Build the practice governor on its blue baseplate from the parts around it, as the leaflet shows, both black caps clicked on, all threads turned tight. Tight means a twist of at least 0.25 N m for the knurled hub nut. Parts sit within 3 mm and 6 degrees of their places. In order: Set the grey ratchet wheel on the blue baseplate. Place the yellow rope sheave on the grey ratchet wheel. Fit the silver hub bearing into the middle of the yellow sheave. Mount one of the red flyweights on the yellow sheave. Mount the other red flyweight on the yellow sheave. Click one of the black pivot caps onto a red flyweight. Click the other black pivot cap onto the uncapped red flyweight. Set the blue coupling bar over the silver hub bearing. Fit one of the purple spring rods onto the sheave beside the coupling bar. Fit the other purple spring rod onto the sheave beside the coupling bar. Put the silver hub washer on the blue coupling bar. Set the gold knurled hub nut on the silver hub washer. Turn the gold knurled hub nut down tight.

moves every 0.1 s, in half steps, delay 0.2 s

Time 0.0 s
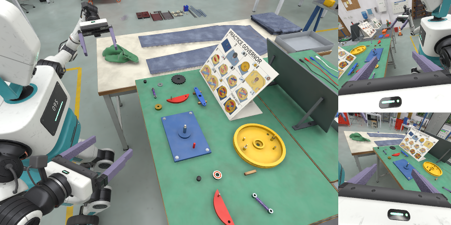C550 R458624322539542582592491461128e414665243 L422616443533533412406502466128e350649494

hold
R500496500 L500496500
R500486500e500486500 L500486500e500486500
R500474500e500474502 L500474500e500472500
R500462500e500462500 L500462500e500462500
R500452500e503452496 L500454500e502456502
R500448500e503448494 L500450500e504454503
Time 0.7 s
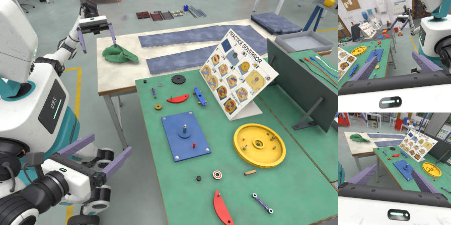C550 R458618322539542582592491461128e414659243 L422610443533533412406502466128e350644494

R500456500e500456498 L500456500e502458500
R500462500e500462502 L500460500e500460500
R500462500e500462502 L500460500e498460500
R500460500e500460500 L500460500e498460500
R500460500e500460500 L500460500e500460500
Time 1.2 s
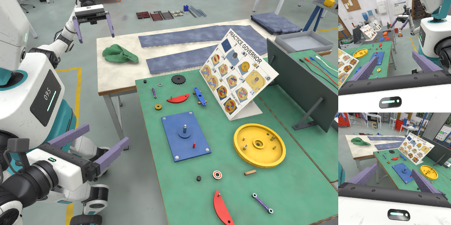C550 R458605322539542582592491461128e414646242 L422596443533533412406502466128e351631495

R500460500e500462500 L500462500e500462500
R500462500e500462500 L500464500e500462500
R500462500e500462500 L500462500e500462500
R500464500e500464502 L500462500e500462500
R500464500e498464502 L500462500e500462500
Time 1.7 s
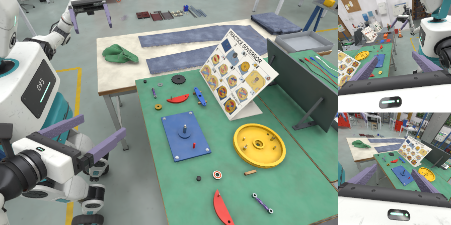C550 R458595322539542582592491461128e414635242 L422587443533533412406502466128e351620495

R500466500e498466502 L500466500e498464498
R500472500e495474505 L500474500e496470497
R500486500e497486504 L500486500e497484495
hold
hold
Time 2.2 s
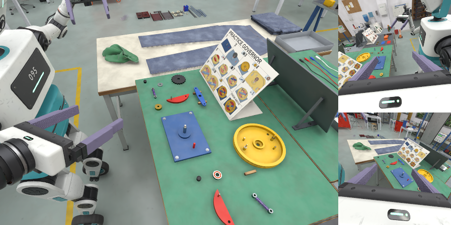C550 R458587322539542582592491461128e414628243 L422579443533533412406502466128e350612494

hold
hold
R500498500
B504500495
B514500482
B526499466
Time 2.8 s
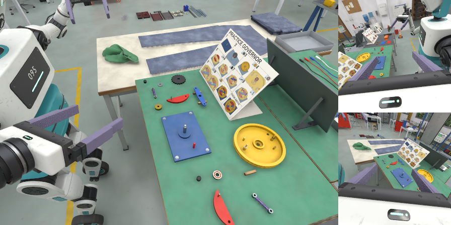C550 R458587322539542582591491461128e414628243 L423579443533533411406502466128e351612494

L507502497 B538498451
R505502497 B546498441
L504500498 B550497435
B550497435
B546497440
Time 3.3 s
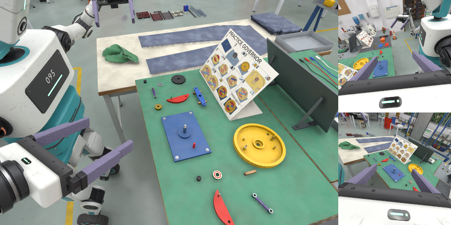C550 R470587304554542573582491444128e411628235 L459579429515533407401502484128e398612494

R498500500 B538498450
B528499463
B516500479
B505500497
R499498504 L494498503 B502500516
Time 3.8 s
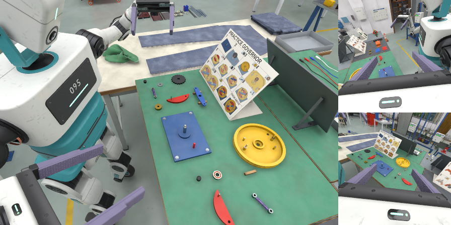C550 R478587286565542563572492431128e408628228 L489579412499533406400501502128e439612486

R498498502 B505500534
R504500501 B509500549
L502502502 B512501558
R500500502 B513501562
B512501559
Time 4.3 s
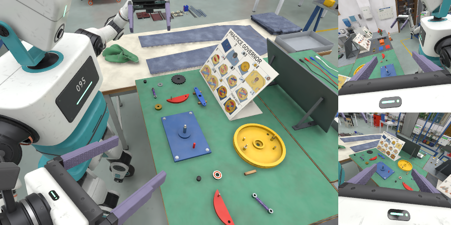C550 R493587300554542573582492444128e430627230 L481579425515533407401502485128e424612490

B510500549
B507500535
B504500517
R498498498
L502500498
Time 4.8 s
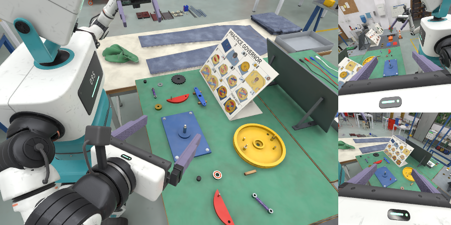C550 R504587313544542579589492455128e455627236 L475579435528533410404502471128e407613491

hold
hold
hold
E501503
E504516
E508530
